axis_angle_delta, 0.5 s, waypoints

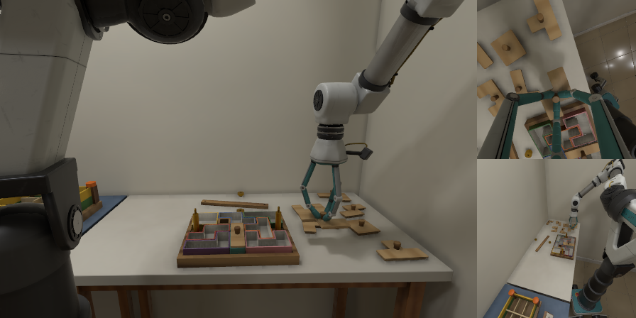R 128 -572 93, 0 0 -100, -37 93 0, 9, tips 0 -12 198, 8 4 198, -10 6 199. Base. Camera -336 -196 382, 93 -29 -24, -30 -95 -1

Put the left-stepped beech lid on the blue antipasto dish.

position: 6.3 7.9 6.7; rotation: 0.95 0.27 -0.17 0.3; gripper: 0.0; thumb: 0.0 1.4 -0.5; index: -1.8 -1.0 -0.8; middle: 1.8 -1.1 -0.8
base: 0.0 0.1 0.0
